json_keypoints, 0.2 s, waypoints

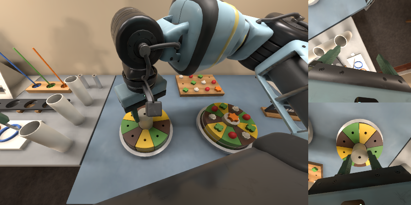R 393 -43 114, 0 0 -100, -28 96 0, 47. L 380 308 194, -1 0 -100, -58 81 0, 110. Base. Head -16 50. Camera 214 -21 381, 62 -18 -77, -28 -96 0
{"right": {"points": [393.3, -43.5, 233.7, 402.7, -75.0, 113.5, 384.1, -10.9, 113.8]}, "left": {"points": [380.5, 309.0, 314.2, 341.8, 361.3, 194.2, 417.5, 255.6, 194.1]}, "base": [0.0, 0.0, 0.000], "head": [-0.281, 0.871]}

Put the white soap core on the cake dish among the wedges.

{"right": {"points": [393.4, -43.5, 212.7, 402.0, -72.7, 92.5, 384.8, -13.2, 92.8]}, "left": {"points": [380.5, 309.2, 314.1, 341.8, 361.6, 194.2, 417.5, 255.9, 194.1]}}
